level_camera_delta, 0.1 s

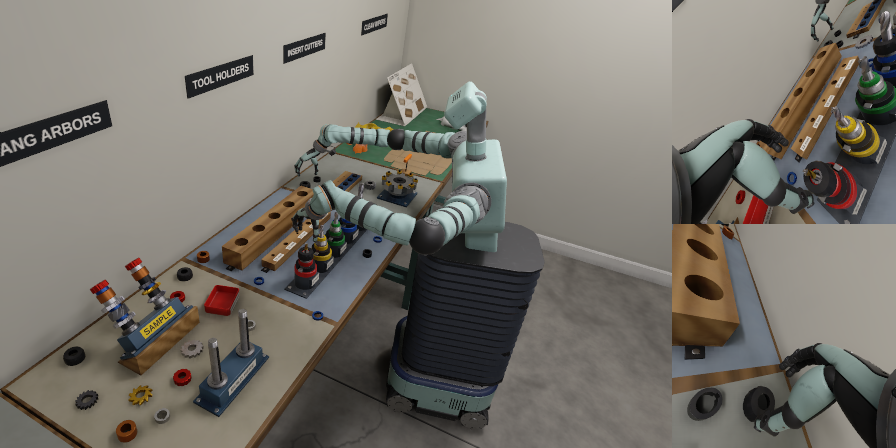R -72 921 1812, 0 100 0, -99 0 -15, 62, tips 12 2 105, 20 77 105, 5 76 106. L -44 801 1170, 1 100 0, 69 -1 -72, 63, tips 13 -2 104, 20 -76 106, 6 -77 105. Base. Camera 1002, 3 55 84, 100 -6 0

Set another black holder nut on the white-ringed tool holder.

R493519513500511501501t500499500i500499500m500501500 L500500500500500500501t500501500i500499500m500500500
